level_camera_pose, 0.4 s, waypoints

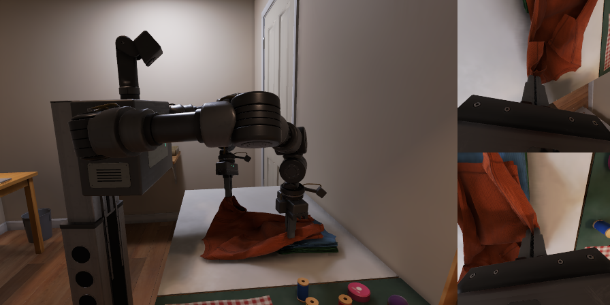R 179 385 715, -1 100 7, 22 7 -97, 3. L -8 339 948, 3 94 -34, -44 -29 -85, 2. Base. Camera 468, 0 18 98, 100 2 0
R545596429499600507522507403003 L498585487503594466456471415002 B500500500

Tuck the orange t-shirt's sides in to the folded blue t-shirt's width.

R545596424499600509511509401000 L498585487503594466456471415000
